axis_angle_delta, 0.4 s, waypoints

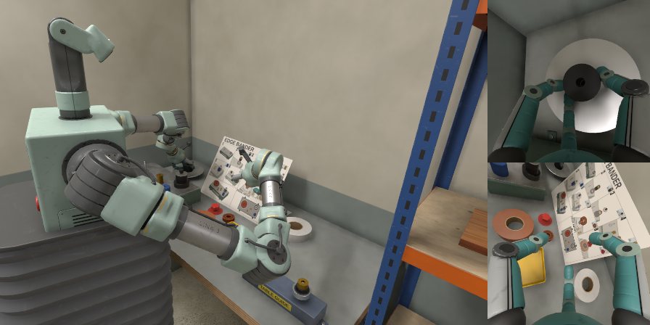R 538 40 1042, 25 78 -57, 95 -30 0, 72, tips 0 -44 147, 38 22 147, -38 22 147. L 535 684 859, 54 40 -74, 59 -81 0, 39, tips 0 54 148, 10 -8 146, -14 -8 148. Base. Camera 0 -767 1486, 50 79 -36, 85 -52 5

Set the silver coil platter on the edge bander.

right position: -0.1 -0.1 0.0; gripper: 7.2; thumb: 0.0 0.0 -0.1; index: 0.0 0.0 0.0; middle: 0.0 0.0 0.0
left position: -11.3 -0.7 11.9; rotation: -0.25 -0.89 0.38 0.1; gripper: 2.5; thumb: 0.0 -2.5 -0.2; index: -0.1 1.3 -0.4; middle: 0.1 1.6 -0.5
base: 0.0 0.0 0.0
